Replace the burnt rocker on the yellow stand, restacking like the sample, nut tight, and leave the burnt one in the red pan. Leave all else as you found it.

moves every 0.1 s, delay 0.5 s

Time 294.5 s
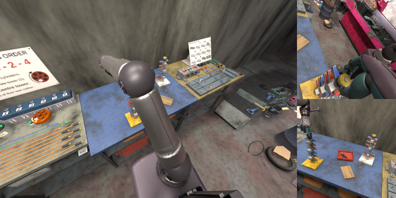C548 R475619370501600500593499464029t512524624i525568625m506568625r490543556l478542551e495542307 E481548

R502480498m500498500
R502471500r500500502l500500502
R507467502500498501500r500500502
R513467504500495501500t501494500i500506500m500506500r500500502l500500502
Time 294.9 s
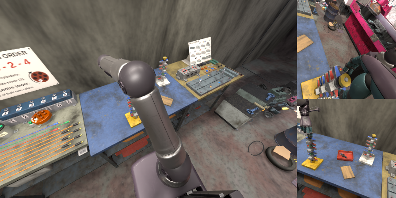C548 R475619370501600500594499466048t514516624i524578626m506579625r490541560l478540554e495542307 E481548

R526473509500490500500t501489500i500511500m500511500r500500502
R537479514500485500500t500490500m500510500l501500502
R546485518500482500500
R551489519500480500500
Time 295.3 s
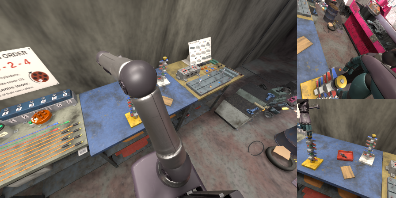C548 R475611370501600500594499467048t514515624i523578626m506578625r490540564l478539557e496540305 E481548

R553490520500479500500
R551491519501479500500
R543492516501483500500
R532494512501487500500
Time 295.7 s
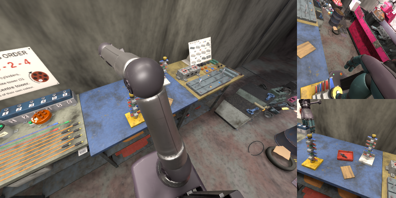C548 R485604374500600499598500480069t515505624i523589626m506589625r490540566l479539560e502537302 E481548

R519496507
R510498503500496499500
hold
hold
